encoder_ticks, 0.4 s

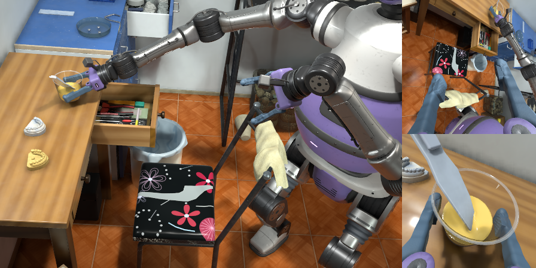R joints 35 59 -42 52 4 -18 -106, 613 -744 169, 77 -51 -39, -55 -83 0, 86. L joints 73 7 -44 90 -103 87 58, 503 -78 470, 11 -70 -70, -26 -70 66, 80. Torso joints 205. Camera 1267 426 1155, -57 -49 -67, -70 71 8
2443,2720,1574,2638,2094,1848,837,86,2879,2129,1549,3075,879,3042,2712,80,205

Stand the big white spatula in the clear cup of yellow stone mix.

2460,2683,1581,2565,2065,1878,839,77,2878,2129,1549,3076,880,3042,2712,80,205
